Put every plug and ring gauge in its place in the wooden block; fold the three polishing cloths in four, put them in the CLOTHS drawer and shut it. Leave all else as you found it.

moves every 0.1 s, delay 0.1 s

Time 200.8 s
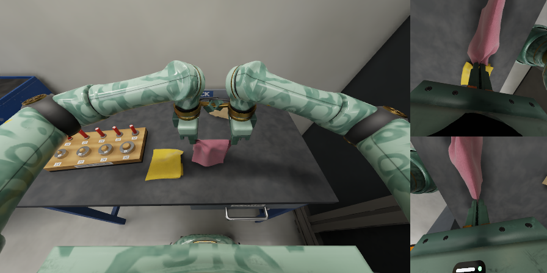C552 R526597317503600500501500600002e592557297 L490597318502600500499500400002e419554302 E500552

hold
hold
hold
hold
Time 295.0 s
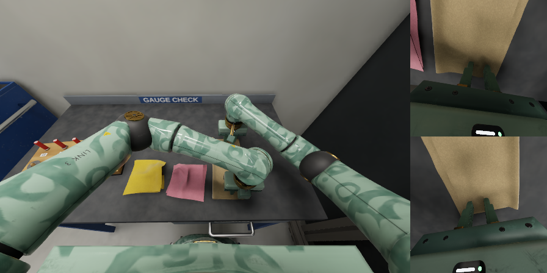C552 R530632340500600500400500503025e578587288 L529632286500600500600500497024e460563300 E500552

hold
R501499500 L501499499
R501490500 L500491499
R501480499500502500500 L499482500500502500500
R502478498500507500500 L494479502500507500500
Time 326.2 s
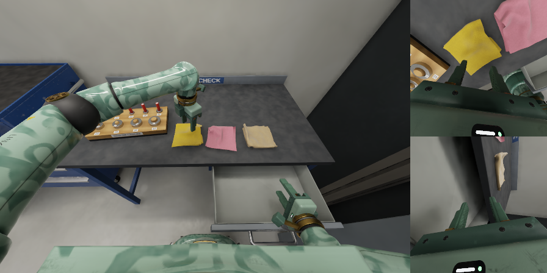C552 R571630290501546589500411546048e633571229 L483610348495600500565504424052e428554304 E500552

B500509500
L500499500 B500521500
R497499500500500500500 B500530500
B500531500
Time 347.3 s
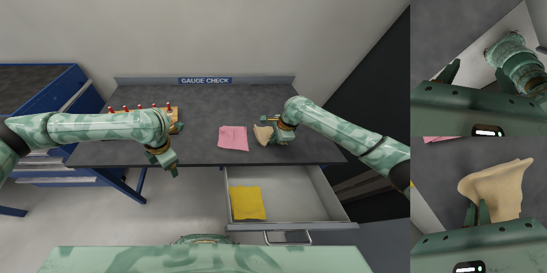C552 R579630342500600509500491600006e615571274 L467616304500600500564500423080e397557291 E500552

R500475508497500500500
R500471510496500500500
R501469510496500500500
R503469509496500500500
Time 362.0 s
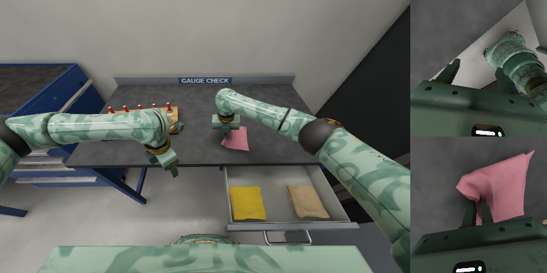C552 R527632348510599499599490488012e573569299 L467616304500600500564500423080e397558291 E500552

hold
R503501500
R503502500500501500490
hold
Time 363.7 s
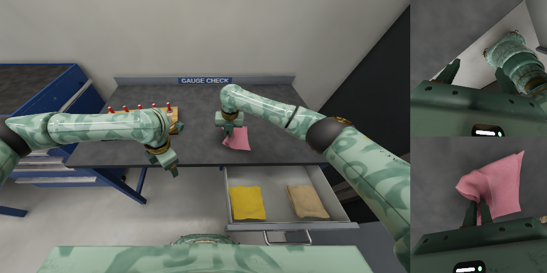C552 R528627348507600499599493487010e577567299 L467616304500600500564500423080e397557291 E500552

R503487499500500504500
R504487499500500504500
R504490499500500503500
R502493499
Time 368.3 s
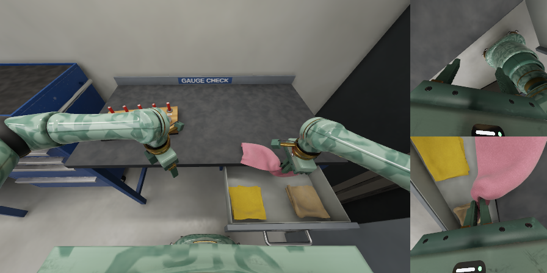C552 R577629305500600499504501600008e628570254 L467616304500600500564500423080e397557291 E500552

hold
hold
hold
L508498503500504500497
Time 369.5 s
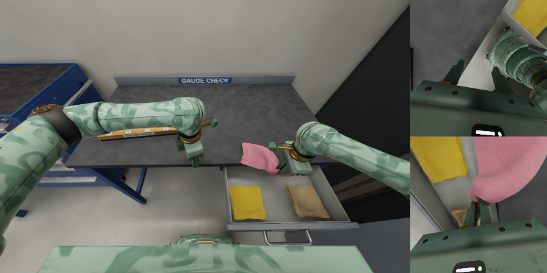C552 R578631305500600500504500600008e628570254 L491614312500600500532500405059e418559301 E500552

L534499508500515499497
L535500508501515500500e535507503
L536500506501515500497e536508501
L536501504501514499500
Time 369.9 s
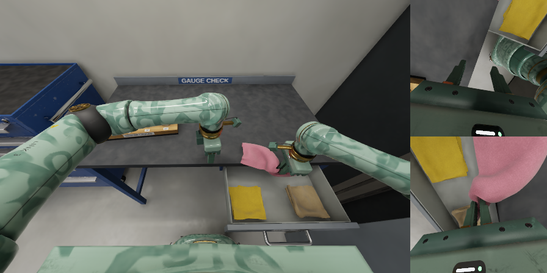C552 R578631305500600500504500600008e628570254 L506614315499600499509499400053e434560303 E500552

L537501503501514499497
L537501502501515499500
L537502501501515499497
L538503500501515500500
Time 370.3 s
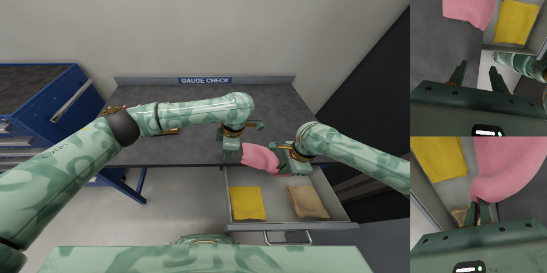C552 R578631305500600500504500600008e628570254 L525614317500600499483499401047e454562302 E500552

L537503499501514500500
L530502499501511499500
L520502499501508499500
L510501499
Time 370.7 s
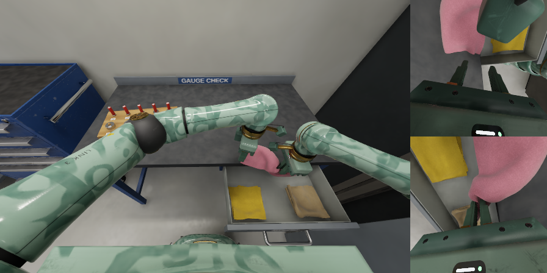C552 R578631305500600500504500600008e628570254 L538616317499600500466499406047e468562297 E500552

L503500499500501499500
hold
hold
L502504500501501500497
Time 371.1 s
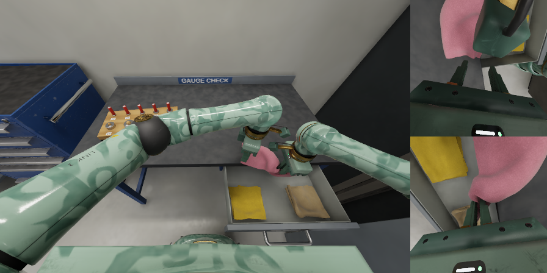C552 R578631305500600500504500600008e628570254 L539616316500600499465500406047e469563297 E500552

L505509500501503500493
L506513500502504499500
L506515500502504499500
L504516500502504499500
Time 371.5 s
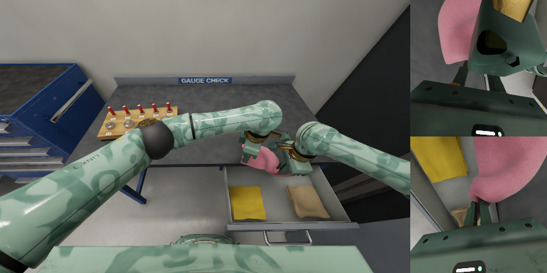C552 R578631305500600500504500600008e628570254 L541621317501600502460502408040e472566295 E500552

L502517500502503499500
L500518500501502499500
L500517500500501500497
L500513500
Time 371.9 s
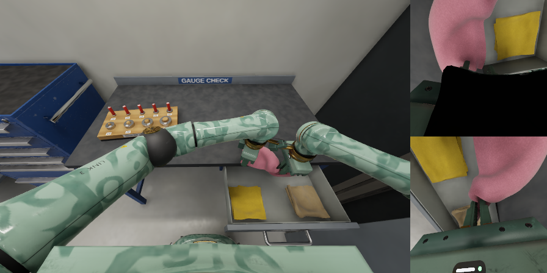C552 R578631305500600500504500600008e628570254 L542629317501600503457503410037e473570293 E500552

L500509499
L500504499
hold
hold
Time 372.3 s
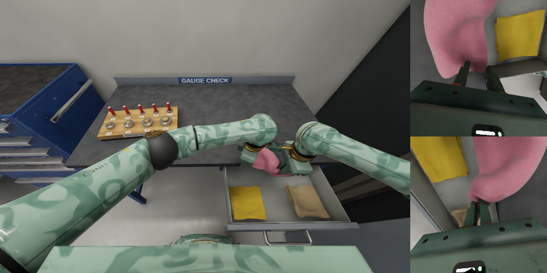C552 R578631305500600500504500600008e628570254 L542632317501600503457503410037e473571292 E500552

hold
L500501501500500500494
L501501503500500500488
L501500503
L501500503500500500492
L502501503
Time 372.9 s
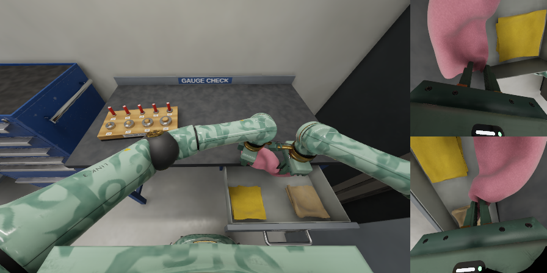C552 R578631305500600500504500600008e628570254 L542631318502600503457504410025e473570292 E500552

L502501503500500500494
L501500504
L501500504500499500495
L502501504
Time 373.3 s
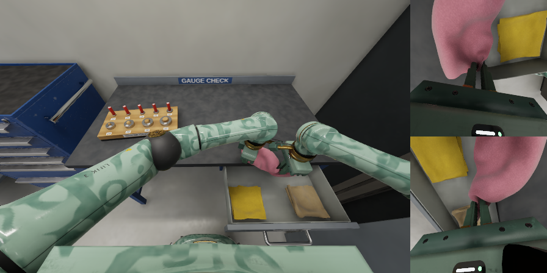C552 R578631305500600500504500600008e628570254 L543631319502600503457503410005e475570291 E500552

L501501504500500500503
hold
hold
L500500501501500500495
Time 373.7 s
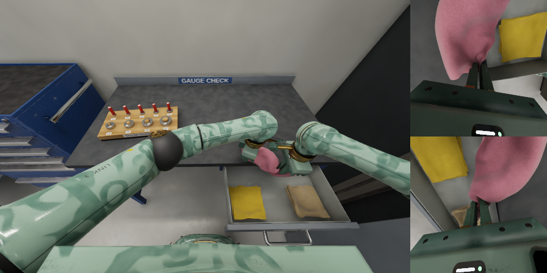C552 R578631305500600500504500600008e628570254 L543631320502600503457503410007e476569291 E500552

hold
hold
hold
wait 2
R499491501 L498492501499498501500
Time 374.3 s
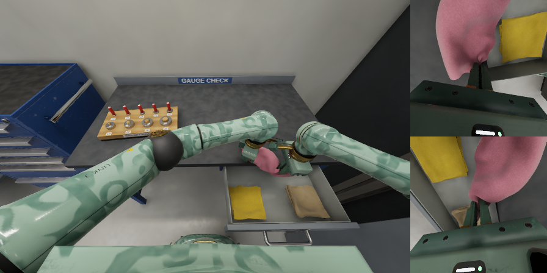C552 R578631305500600500504500600008e628570254 L543631320502600503457504410003e476569291 E500552

R499481503500502500500 L496483501498497501500
R498473504500503500500 L495475501498496501500
R497468504500503500500 L493471502498494501500
R496465504500503500500 L492469502498494501500
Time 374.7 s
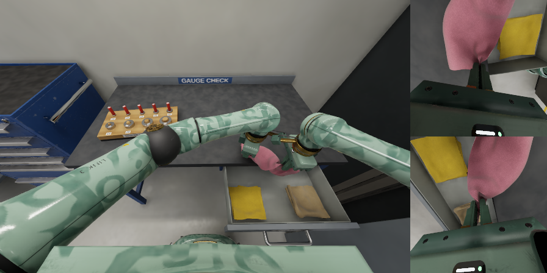C552 R577620307500600500508500600008e628566257 L541621321500600501463501407003e474565294 E500552

R495465505 L491468502499494500500
R493468506500501500500 L490469503500494500500
R491470508500501500500 L488470504500494500500
R490469513 L487470506499494501500
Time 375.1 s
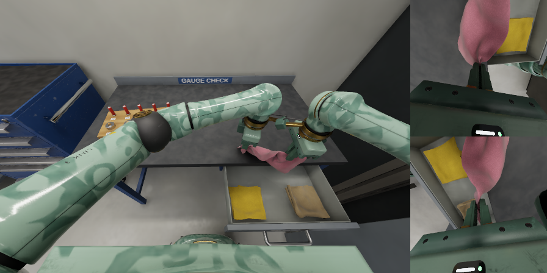C552 R574605310500600500510500599008e628560263 L537607322501600501472501404003e468558299 E500552

R488470518 L485470509499495501500
R486476522 L482473512500494500500
R484483523e482497526 L480478513500494500500
R483491523e480502524 L479487514499495500500
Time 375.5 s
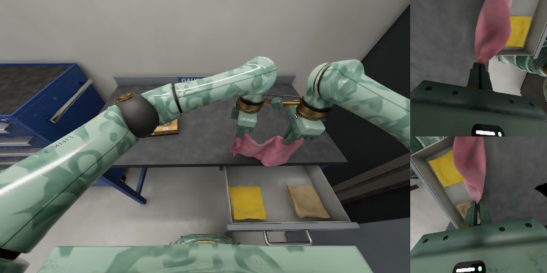C552 R568595319500600500511500599008e622557274 L529596327500600500480500402003e462551302 E500552

R483497523500498500500 L479495515500495500500
R482500524 L479499517500495500500
R481500525501498499500 L478499518500495501500
R480500525501497500500 L477499518500496501500
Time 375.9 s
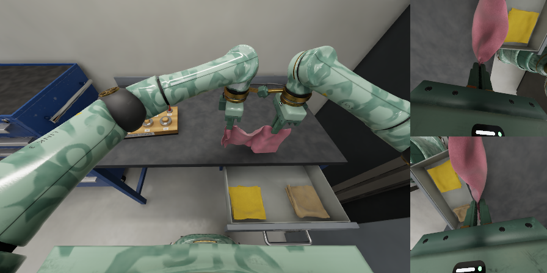C552 R560594330500600499508501600008e612558284 L520595335500600500487500401003e455550304 E500552

R479500525501497500500 L476500519500496500500
R478500527501497500500 L475500520500495500500
R476500528 L474500522500495500500
R475501528501498500500 L473499523501496500500
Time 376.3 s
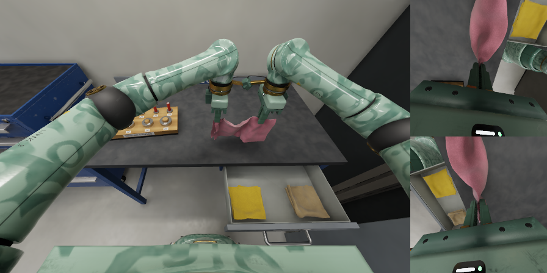C552 R550594342500600499504501600008e599558293 L509595344500600499494499400003e449550305 E500552

R476501527501497500500e466505516 L473500522501496500500
R480501522 L478500518500496500500
R486501515501499500500 L485500513
R494500507 L493499506
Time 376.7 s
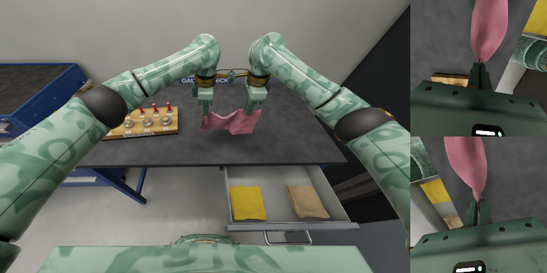C552 R542595352500600499501501600008e587559299 L499595352500600499499499400003e445550305 E500552

R499500501
L500499499
hold
hold
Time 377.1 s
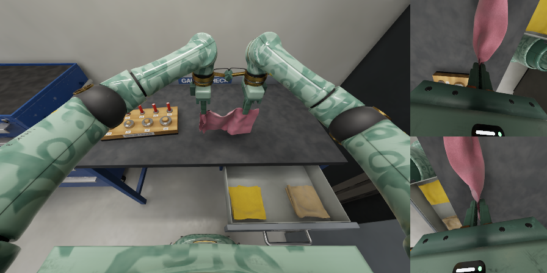C552 R541595352500600500501500600008e586559299 L499595353500600500499500400003e445550306 E500552

hold
hold
hold
hold
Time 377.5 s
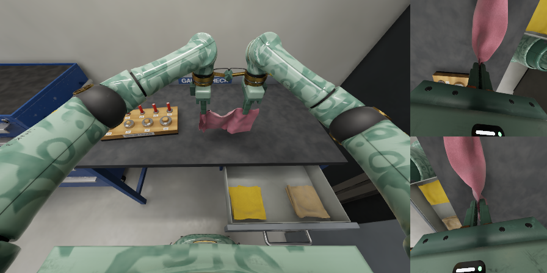C552 R541595352500600500501500600008e586559299 L499595353500600500499500400003e445550306 E500552

hold
hold
hold
hold
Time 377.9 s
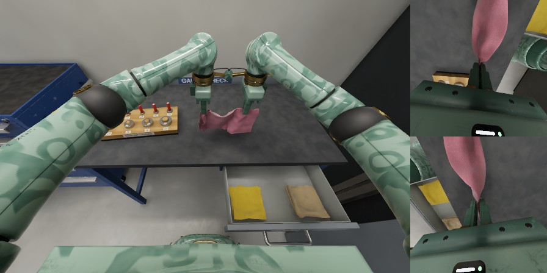C552 R541595352500600500501500600008e586559299 L499595353500600500499500400003e445550306 E500552

hold
hold
hold
hold
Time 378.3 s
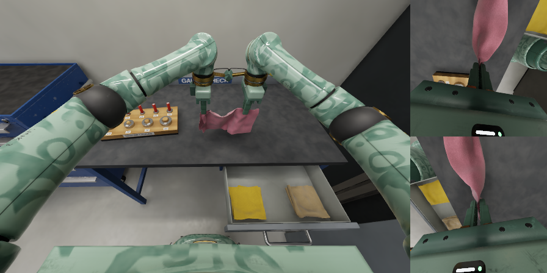C552 R541595352500600500501500600008e586559299 L499595353500600500499500400003e445550306 E500552

hold
hold
hold
hold
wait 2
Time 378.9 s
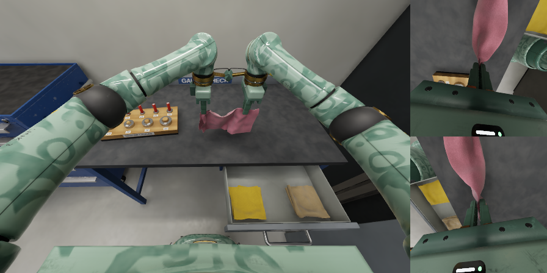C552 R541595352500600500501500600008e586559299 L499595353500600500499500400003e445550306 E500552

hold
hold
R501500502 L499500501
R502501504 L497500503
R502501505 L495501505
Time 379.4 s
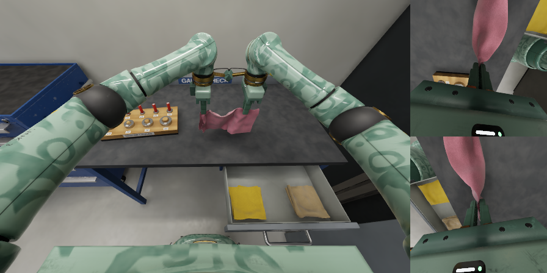C552 R542595353500600500501500600008e586559299 L499595353500600500499500400003e445550306 E500552

R503501505 L494501506
R503502505 L494501506
R503502506 L495501506
R502501505501500500500 L496501504
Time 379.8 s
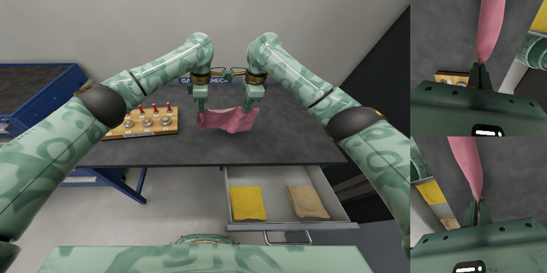C552 R543596355500600500501500600008e584560300 L496596356500600500499500400003e445550306 E500552

R501500503 L497501503
R501500501 L498500501
hold
R500499499500500500495
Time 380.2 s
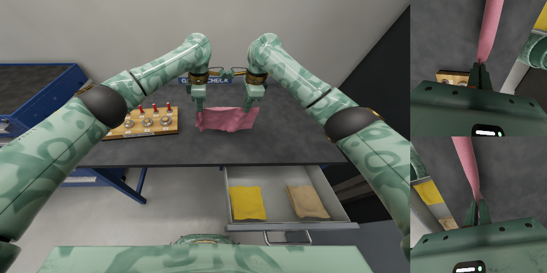C552 R544597357500600500501500600003e584560300 L495596357500600500499500400003e445550306 E500552

hold
hold
hold
hold
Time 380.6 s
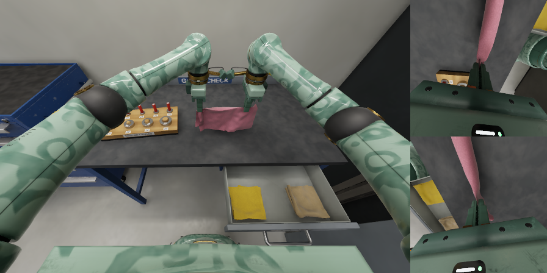C552 R544596357500600500501500600002e584560300 L495596357500600500499500400003e445550306 E500552

hold
hold
hold
hold
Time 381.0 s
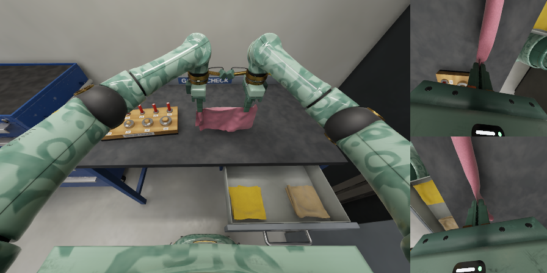C552 R544596357500600500501500600002e584560300 L495596357500600500499500400003e445550306 E500552

hold
R500505502 L500505502
R499511504 L500512504
R499514499 L500514499
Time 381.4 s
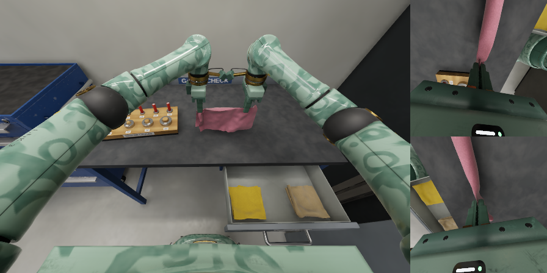C552 R543599358500600500501500600002e583561300 L495599358500600499499499400003e447551305 E500552

R500514492 L500513492
R501511484 L499511484
R500509479 L499509479
R500508478 L499509478
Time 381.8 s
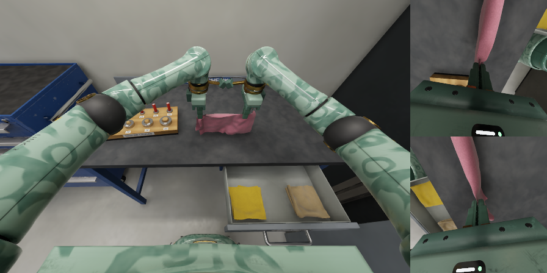C552 R544604353500600501501499600002e585565298 L495603354500600500499500400003e443555305 E500552

R500509478e512510491 L500509479
R500510480e510511491 L500510480
R500512482 L499512481
R500514482 L500514482
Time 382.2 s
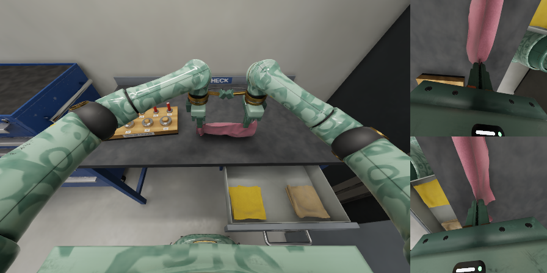C552 R543609343500600501501499600002e592570293 L495609344500600500499500400003e435560304 E500552

R500515483 L500515483
R500516484 L500515484
R500516485 L500516485
R500516485 L500516485
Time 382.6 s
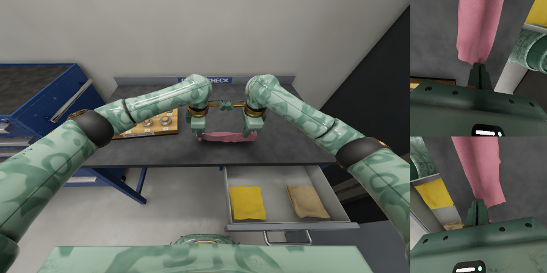C552 R543615337500600500501500600002e595574289 L495615338500600500499500400003e432564302 E500552

R500516485 L500516484
R500516485 L499516485
R500516485 L500516485
R499516484 L500516485
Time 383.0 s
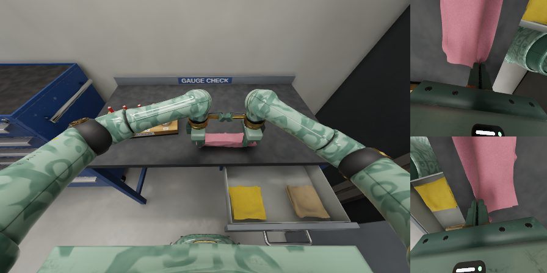C552 R543623331500600500501500600002e597578285 L494622331500600500499500400003e430568300 E500552

R500515484e503513488 L500516485
R500512488 L500512487
R500508492 L500507491e498509495
R500504496 L500503496
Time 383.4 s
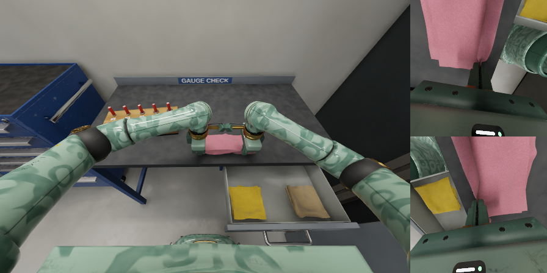C552 R543629325500600500500500600002e599584280 L495629325500600500499500400003e428574297 E500552

R500501498
L500500500
hold
R500499500500500500516 L499500499500500500515
R500499498 L499499498
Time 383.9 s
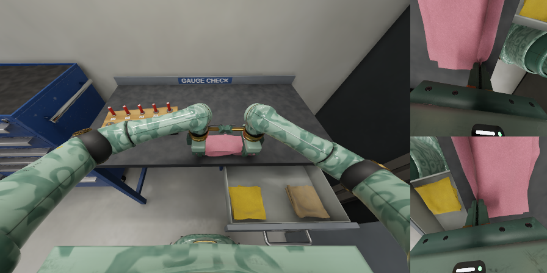C552 R543630324500600500500500600002e599584280 L495629325500600500499500400004e428575297 E500552

R500499497500500500515 L500498497500499500511
R500497496 L501496496
R500495496 L500495496
R500496498
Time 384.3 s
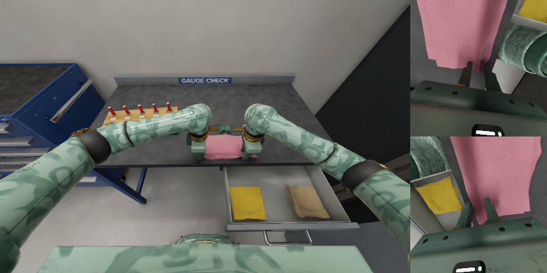C552 R543629323500600500500500600028e600583279 L495628324500600500500500400028e427574297 E500552

hold
hold
R500487498500500500503 L501487498500501500503
R499476498500499500500 L501477497500499500500
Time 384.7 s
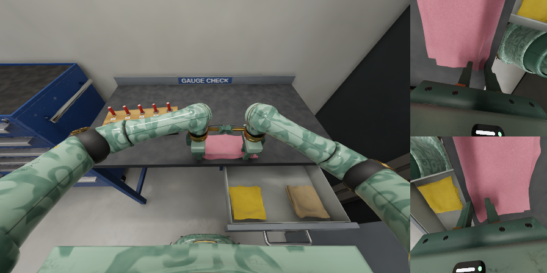C552 R543628323500600500500500600028e600583280 L494628323500600500500500400028e427574297 E500552

R499480501500494500500 L501481497500493500500
R498489505500488500500 L503489496500488500500
R497493510500485500500 L505493496500486500500
R496494514500485500500 L506495496500485500500
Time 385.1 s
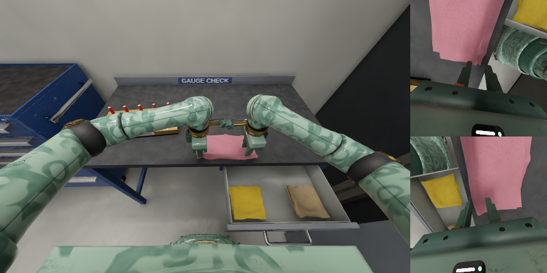C552 R543621324500600500491500600031e601578283 L495620322500600500509500400031e427568300 E500552

R495495518500485500500 L508495496500485500500
R495496521500485500503e483502509 L510496495500485500503
R494497522500485500500e482503508 L510497496500485500500
R494498521501485500500e482502508 L510497497500485500500
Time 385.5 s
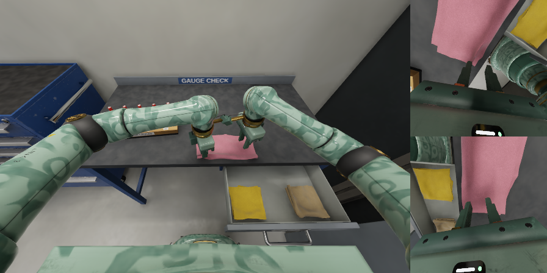C552 R541618333500600499465501594034e593578287 L499618320500600500535500406034e430565301 E500552

R494497520501485500500e483501508 L510498497500485500500
R495498519501485500500 L510499497500485500500
R495499517501485500500 L510499498500485500500
R495500513501485500500 L510499499500485500500
